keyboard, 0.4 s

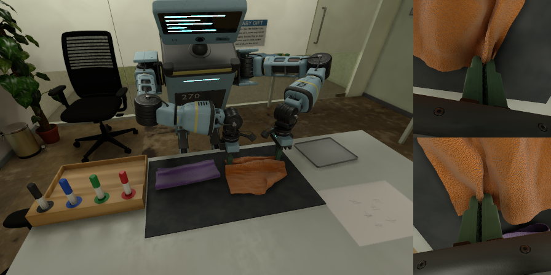R 88 580 683, 0 100 -2, 10 -2 -99, 3. L 302 579 720, 1 100 -1, -12 1 99, 3. Base. Camera 1351, -1 55 83, 100 2 0

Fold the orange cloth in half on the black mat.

R> a1 r67 w13 i1 q1 z3 L> a2 r67 w13 i1 q1 z3
